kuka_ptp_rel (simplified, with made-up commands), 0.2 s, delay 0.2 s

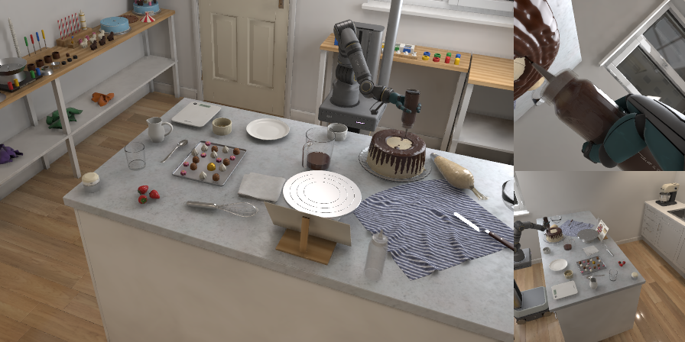R joints 19 22 50 113 -72 -46 -49, 466 362 248, 77 64 -4, -64 77 0, 23, tips 13 22 103, 17 61 103, 4 54 104. Torso joints 577. Base. Camera 2326 477 1162, -76 -32 -57, -39 92 1

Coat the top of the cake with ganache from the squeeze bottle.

GRIP(7.9)
